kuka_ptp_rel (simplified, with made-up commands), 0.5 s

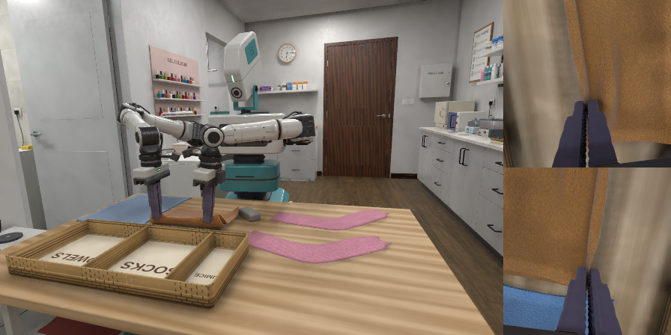R joints 115 37 -120 91 -69 77 -39, 500 -217 812, -2 0 -100, 100 -9 -2, 4. L joints 98 5 -97 66 -76 83 -35, 515 -35 814, -2 -12 -99, -100 9 1, 4. Torso joints 213. Base. Camera 1335 280 1137, -96 -20 -19, -20 98 -3

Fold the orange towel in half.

R: PTP_REL {A1 -2.11, A2 -1.30, A3 0.08, A4 -3.56, A5 -0.38, A6 -0.84, A7 -1.86}
R: GRIP(42.3)
L: PTP_REL {A1 -1.61, A2 -1.96, A3 -0.26, A4 -5.38, A5 -0.33, A6 -0.33, A7 -3.56}
L: GRIP(42.4)
